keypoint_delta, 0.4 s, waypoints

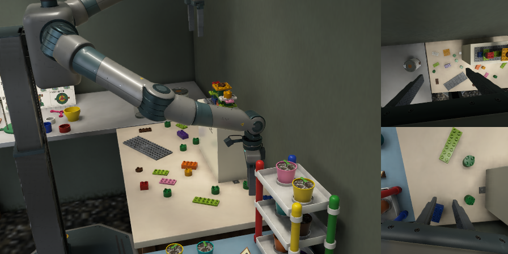R 180 858 1352, 0 100 0, 3 0 100, 48. L 6 409 1966, 0 100 0, 28 0 -96, 128. Base. Camera 911, -2 41 91, 100 5 0

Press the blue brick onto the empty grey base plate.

R516493498534500507454500483 L500500500501500501501500501 B500500500
